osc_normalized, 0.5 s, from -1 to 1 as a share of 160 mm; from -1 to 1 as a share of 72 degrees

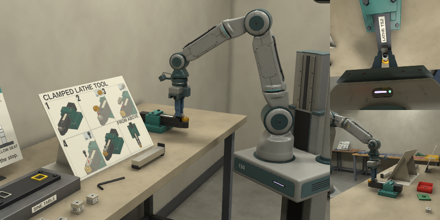R 313 -314 938, -1 0 -100, -88 -48 1, 17. Base. Camera 1290 1109 1388, -52 -82 -25, -84 54 0

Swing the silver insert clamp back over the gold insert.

[-0.001, 0.001, -0.028, 0.000, 0.000, 0.000, 0.81, 0.000, 0.000, 0.000]
